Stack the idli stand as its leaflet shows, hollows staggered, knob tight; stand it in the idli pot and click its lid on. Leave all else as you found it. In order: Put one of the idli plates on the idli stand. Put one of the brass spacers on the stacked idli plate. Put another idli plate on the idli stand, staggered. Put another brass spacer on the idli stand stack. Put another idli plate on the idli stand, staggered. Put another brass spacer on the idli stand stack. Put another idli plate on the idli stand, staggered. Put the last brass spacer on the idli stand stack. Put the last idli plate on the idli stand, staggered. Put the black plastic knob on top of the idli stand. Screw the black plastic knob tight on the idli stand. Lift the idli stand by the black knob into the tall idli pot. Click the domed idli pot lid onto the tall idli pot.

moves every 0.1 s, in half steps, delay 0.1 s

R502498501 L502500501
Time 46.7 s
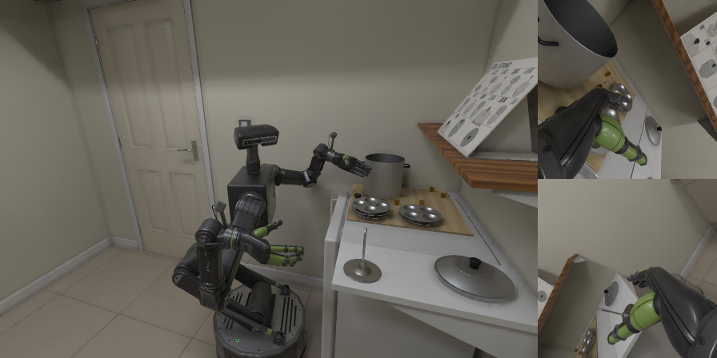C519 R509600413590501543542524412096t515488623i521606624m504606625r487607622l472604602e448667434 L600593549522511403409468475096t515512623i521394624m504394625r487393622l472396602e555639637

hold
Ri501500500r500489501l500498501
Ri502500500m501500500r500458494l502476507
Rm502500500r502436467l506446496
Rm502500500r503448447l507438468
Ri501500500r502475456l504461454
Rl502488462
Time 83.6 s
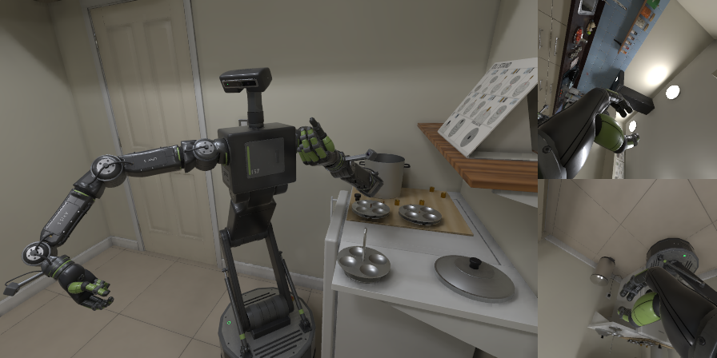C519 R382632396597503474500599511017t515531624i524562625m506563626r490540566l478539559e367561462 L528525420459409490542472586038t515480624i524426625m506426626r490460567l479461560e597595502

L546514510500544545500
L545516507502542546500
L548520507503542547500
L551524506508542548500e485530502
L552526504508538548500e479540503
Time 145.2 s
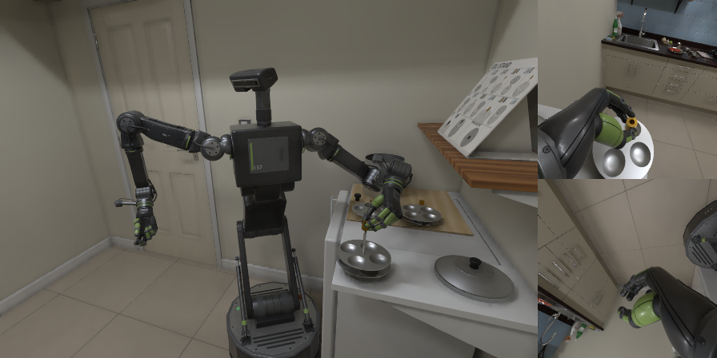C519 R375627465527495404502600495017t514531624i524563625m506563625r490541566l479539560e367529514 L573602435429570490488502599015t515469624i524439626m506440625r490457556l478458551e613605531

L500506500t503487497i498509497
hold
hold
L502498501t502488497
L502502501t502490497i499508497m500502499
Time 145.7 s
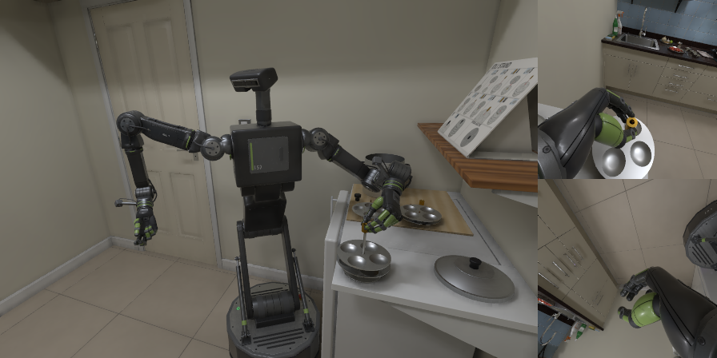C519 R375627465527495404502600495017t514531624i524563625m506563625r490541566l479539560e367529514 L573604435429570490488502599015t515469624i523439626m506440625r490457556l478458551e613605532

L502516501t502491497m500501499
L500534500i499507498m500501500
L500550500t502490497
L500558500t503486496i499509497m500504499
L499558502500502500500t503485496i498511497m500505498
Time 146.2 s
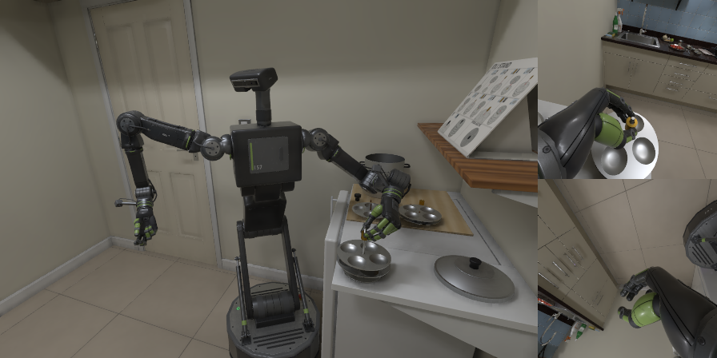C519 R375627465527495404502600495017t514531624i524563625m506563625r490541566l479539560e367529514 L573612434429570490488502599015t515469624i524439626m506439625r490457556l478458551e611608534

L499556502i498511496
L497544501
L497530501t503486496
L499514502t503487496i499510497m500503499
hold
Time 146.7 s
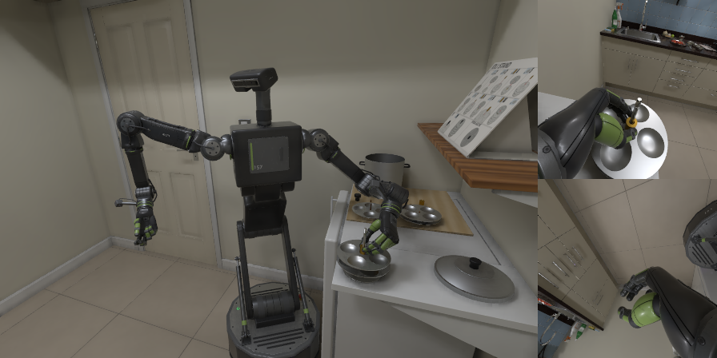C519 R375627465527495404502600495017t514531624i524563625m506563625r490541566l479539560e367529514 L573624434429570490489502599015t515469624i523439625m506440625r490457556l478458551e608612536

Li499509497
Lt503488497
hold
Re499500516
Re498500532 Lm500503499
Re499502539 Lt503488497
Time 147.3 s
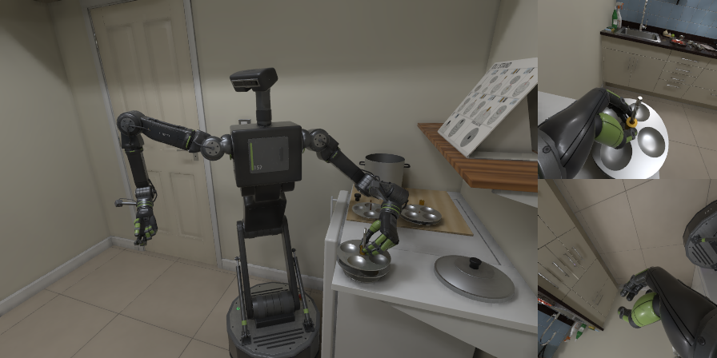C519 R375627465527495404502600495017t514531624i524563625m506563625r490541566l479539560e367529515 L573624434429570490489502599015t515469624i524439626m506440625r490457556l478458551e607612537

R501498503e499502542
Re501504543
Re502506542
Re502508542 Lt503489497
Re503506544
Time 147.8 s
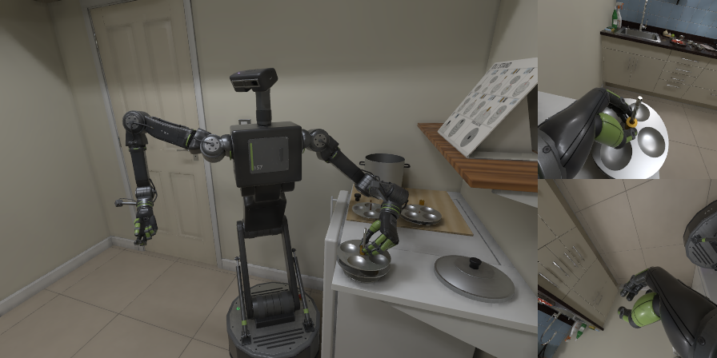C519 R375627465527495404502600495017t514531624i524563625m506563625r490541566l479539560e367530526 L573624434429570490489502599015t515469624i524439626m506440625r490457556l478458551e607612537

R502500501e502510537 Lt502491498i498507498m500502500
R512516496505500496500 Lt501496499i499503499m500501500
R530534486509500489500 Lt500501500i500499500m500499500
R554552475518498483500 Lt500503500i500498500m500497500
R576564466523494479500 Lt500505500i500496500m500496500
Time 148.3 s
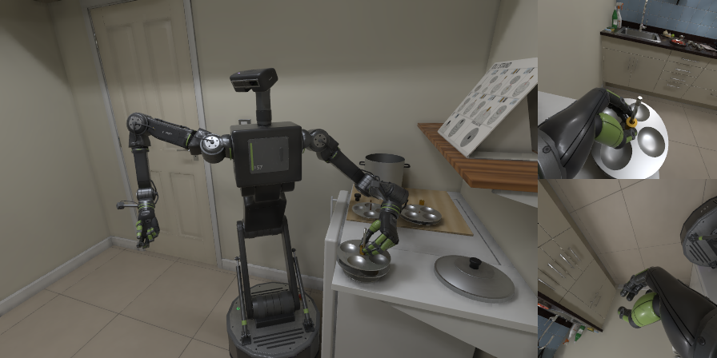C519 R377629464527496404504600497017t514531624i524563625m506563625r490541566l479539560e367534531 L573624435429570490488502599016t515469624i524438626m506439626r490457556l478458551e607612536

R591564461524492477500 Lt501512500i500488500m500488500r500501504l500501503
R598556461525490480500 L503498499t501508500i500489500
R603546461523488482500 L521490501i500493500m500493500r500502507l501502506
R608538460522486483500 L544478505
R610530461521484485500 L551470502500492500500r500500504l500500503
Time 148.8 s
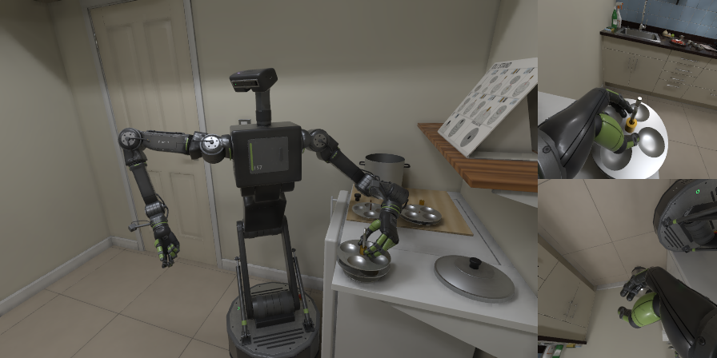C519 R402647453536511407523595521017t514531624i524563625m506563625r490541566l479539560e362548517 L574624435430570490489502599039t515480624i524426626m506427626r490459560l478460554e608612537

R611522464519482488500 L544470495500482500500r500500502l500500502
R583512474514484492500 L526480493500482500500r500500502l500500502
R544502487509490496500 L510488495501488498500
R520500494 L502494497501490498500r500500502
R517500496503496499500 L499494497500490500500
